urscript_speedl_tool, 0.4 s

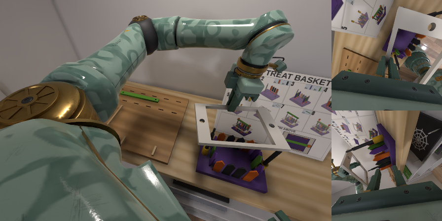R 301 482 50, -31 22 92, -5 97 -25, 34. L 207 322 323, -3 100 -1, -7 -1 -100, 9. Base. Head 54 47. Camera 1370, 0 73 69, 100 0 0

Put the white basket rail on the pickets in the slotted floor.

speedl(in_tool([0.101, -0.104, 0.046, 0.40, 0.02, -0.21]), a=5) # right
rq_move(177) # right
speedl(in_tool([0.134, 0.027, 0.019, 0.01, 0.01, 0.48]), a=5) # left
rq_move(255) # left
set_base([0.000, 0.000, 0.000])
set_head([0.00, 0.00])
